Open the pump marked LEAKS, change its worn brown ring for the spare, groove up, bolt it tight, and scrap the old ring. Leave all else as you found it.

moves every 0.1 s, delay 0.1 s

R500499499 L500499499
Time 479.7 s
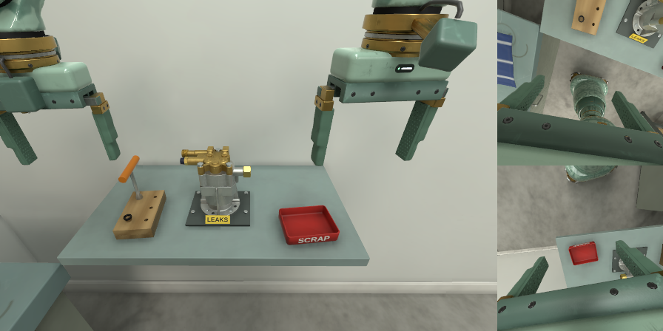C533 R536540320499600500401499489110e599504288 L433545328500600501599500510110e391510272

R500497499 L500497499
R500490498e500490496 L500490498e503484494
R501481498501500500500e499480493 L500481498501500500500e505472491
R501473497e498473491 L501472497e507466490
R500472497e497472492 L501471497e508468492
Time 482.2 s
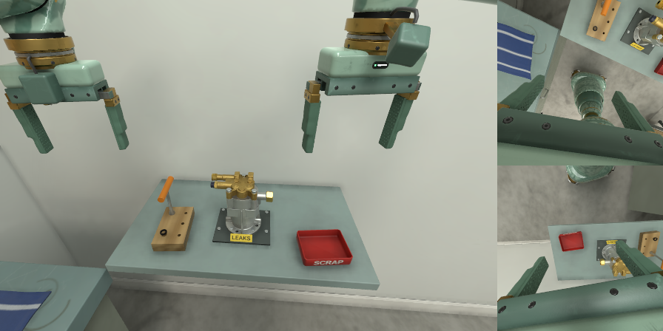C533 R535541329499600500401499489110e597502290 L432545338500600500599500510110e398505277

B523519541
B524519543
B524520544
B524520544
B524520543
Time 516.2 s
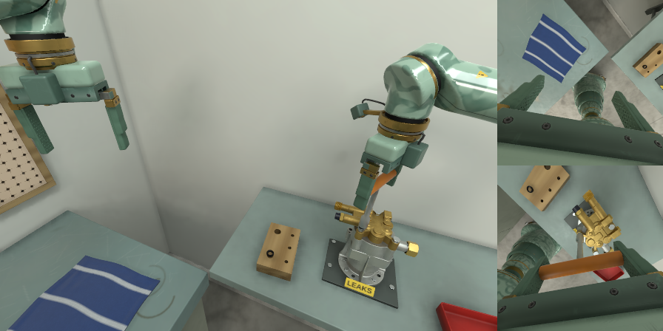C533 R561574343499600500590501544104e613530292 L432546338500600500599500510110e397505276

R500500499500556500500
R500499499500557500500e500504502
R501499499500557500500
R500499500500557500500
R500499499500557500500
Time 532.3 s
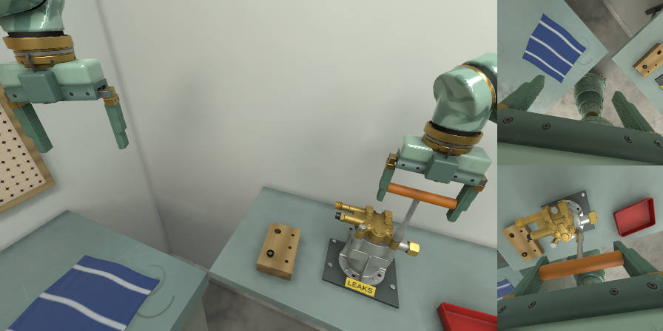C533 R577576335499600500595501470104e623534281 L432545338500600500599500510110e397505276

R500499500500444499500
R500499500500444499500e498491500
R501499499501443500500
R501499499501443500500
R500499499500445500500
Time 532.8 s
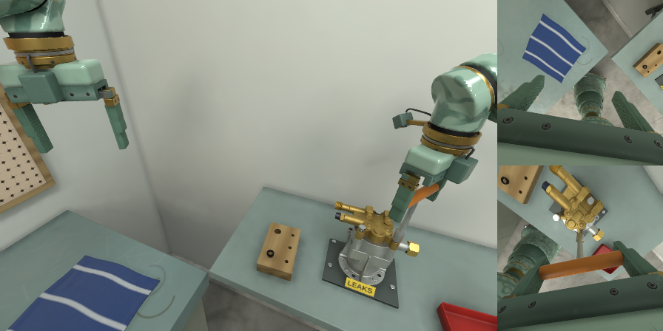C533 R577576336499600500581501558104e623531280 L432545338500600500599500510110e397505276

R500499500500443499500
R500499500500443500500
R500499499500444500500
R500499499500444500500
R500499499500444500500
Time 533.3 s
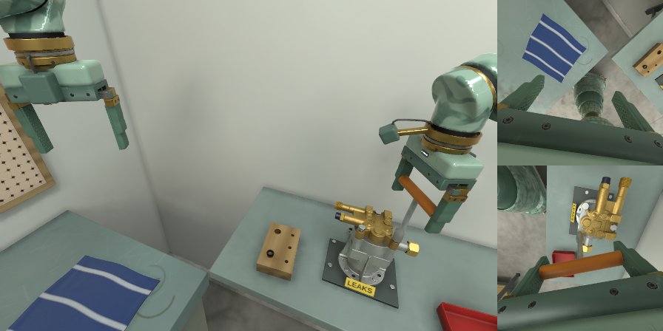C533 R576576336499600500483500599104e623529280 L432545338500600500599500510110e397505276

R500499499500444500500
R500499499500444500500
R500499499500443500500
R501499499500447500500e499494499
R501495499500466500500
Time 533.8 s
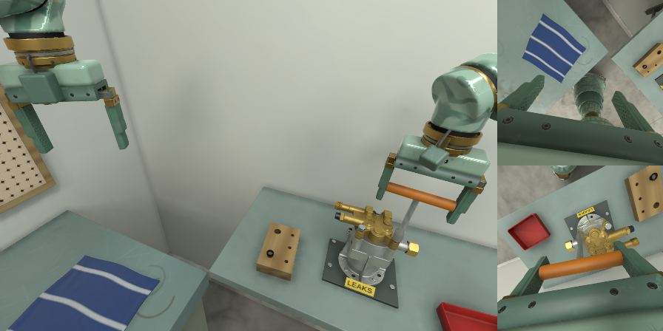C533 R577576335499600500412499547104e623528279 L432545338500600500599500510110e397505276

R500492499500491500500
R500493499500521499500
R500497500500543499500
R500499500500554500500
R500499500500556500500
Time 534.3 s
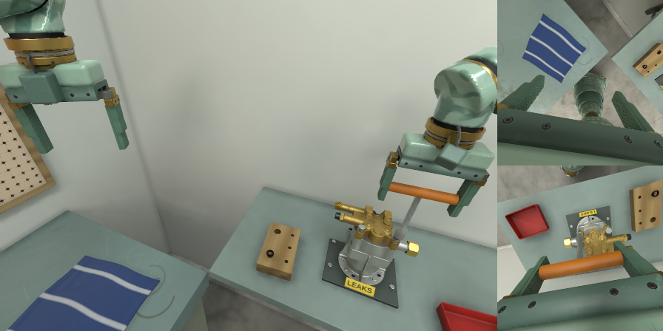C533 R577574335500600500417500556104e623527279 L432545338500600500599500510110e397505276

R500499499500556500500
R500499500500556500500
R500500500500556500500e501501499
R500499499500556500500
R500499499500556499500
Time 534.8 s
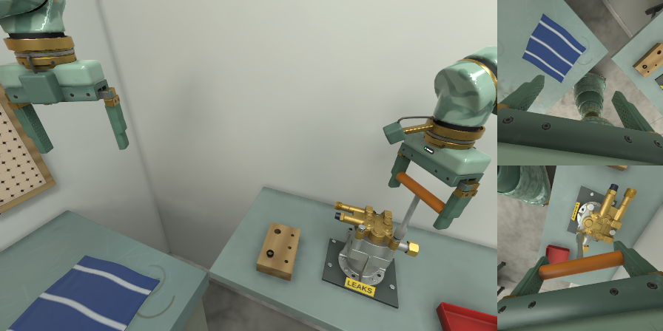C533 R577574336499600500495500600104e623529280 L432545338500600500599500510110e397505276

R500499500500557499500
R500499500500556500500
R500499499500557500500
R500499499500556500500
R500499499500556499500
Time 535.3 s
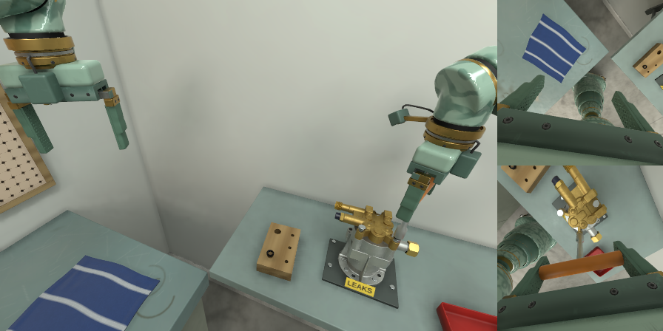C533 R577574336499600499583501556104e623531280 L432545338500600500599500510110e397505276

R500499499500557499500
R500499500500556500500
R500499499500557500500
R500499499500556500500
R500499499500556499500
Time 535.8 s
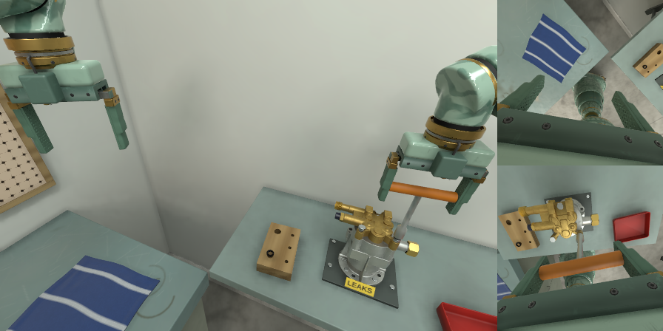C533 R577574336499600500587501450104e623534281 L432545338500600500599500510110e397505276

R500499499500557499500
R500499499500557500500
R500500499500556500500e500503501
R500500499500557500500
R499499500500557500500
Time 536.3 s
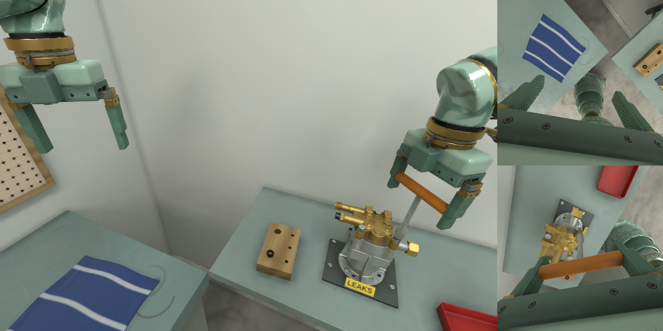C533 R577574335499600500502500400104e623537282 L432545338500600500599500510110e397505276

R499498500500556500500
R500499499500552500500
R500501499500533500500
R500503499500513500500
R500504499
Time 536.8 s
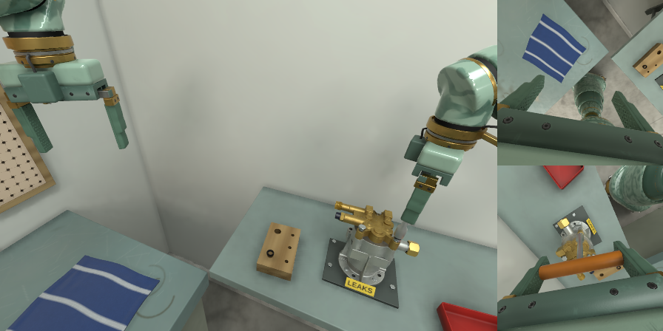C533 R577574335499600500430499428104e623539282 L432545338500600500599500510110e397505276

R500503499
R500502499
hold
hold
R500499500
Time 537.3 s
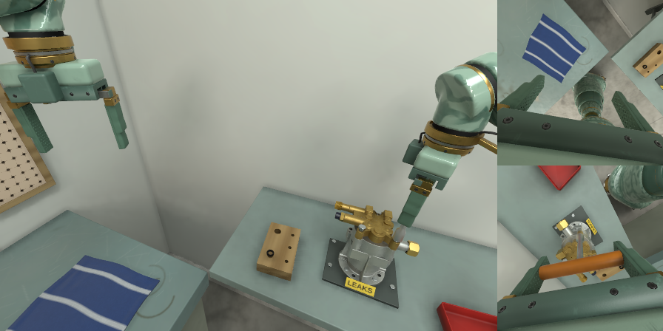C533 R577576335499600500429499430104e623540282 L432545338500600500599500510110e397505276

R500499500500497499500
R500499500500478500500
R501499500500457500500
R501499499501446500500
R500499499501444499500
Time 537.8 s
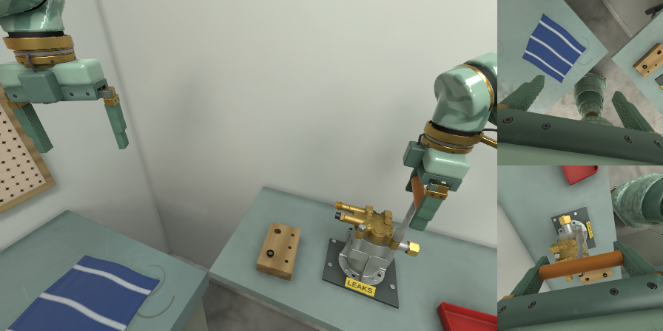C533 R577576335499600499463499407104e623539282 L432545338500600500599500510110e397505276

R500499500500444499500
R501499500500444499500
R501499500500444500500
R501499499501444500500
R501499499500443500500
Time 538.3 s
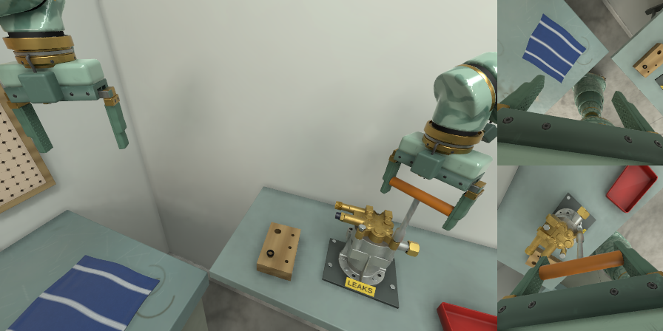C533 R577576335499600500567501426104e623536281 L432545338500600500599500510110e397505276

R501499500500443499500
R500499500500443499500
R500499499500444499500e499490498
R501499499500444500500
R501499500500443500500
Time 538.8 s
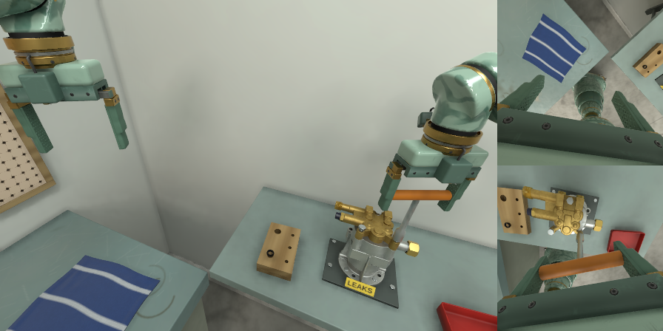C533 R577576336499600500600501509104e623533281 L432545338500600500599500510110e397505276

R501499500500443499500
R500499499500443499500
R501499499500443500500
R501499499500443500500
R501499499500443500500
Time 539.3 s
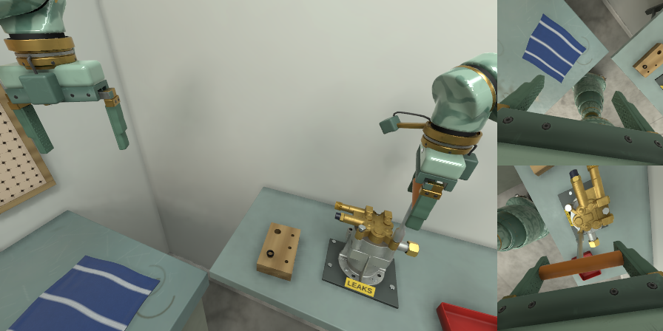C533 R577576336499600500535501594104e623530280 L432546338500600500599500510110e397505276

R500499499500444499500
R500499499500444499500
R501499499500444499500
R501499499500443500500
R501499499500444500500
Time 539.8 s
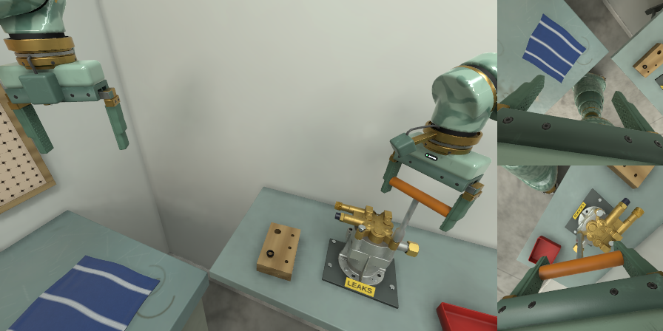C533 R577576335499600500447500585104e623529280 L432546338500600500599500510110e397505276

R501499499500443499500
R500498499500447499500
R500495500500467499500
R501492500500490499500
R501494500500520500500
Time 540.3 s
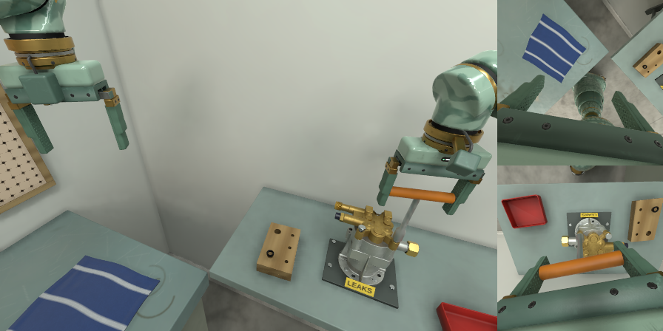C533 R577575336500600500402500520104e623527279 L432546338500600500599500510110e397505276

R500497499500543500500e500498499
R500499499500555500500
R499499500500556500500
R500499500500557500500
R500499499500556500500
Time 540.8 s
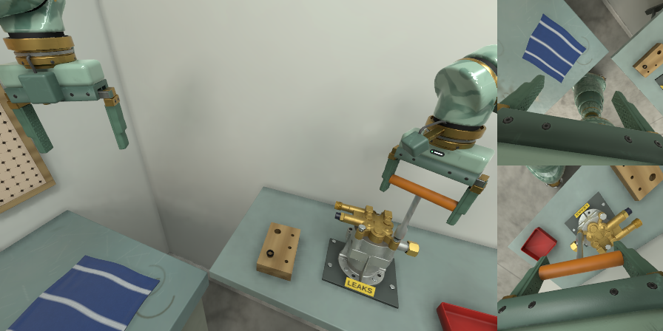C533 R577573336500600500457500590104e623527280 L432545338500600500599500510110e397505276

R500499499500556500500
R500499499500556500500
R500499500500556499500
R500499500500556499500
R500499500500557499500
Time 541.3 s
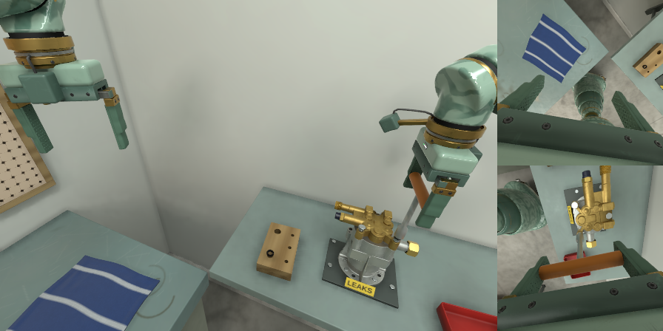C533 R577573336500600499553501585104e623530280 L432545338500600500599500510110e397505276

R500499499500557500500
R500499499501557500500
R500499499500556500500
R500500499500556500500
R500499499500557499500
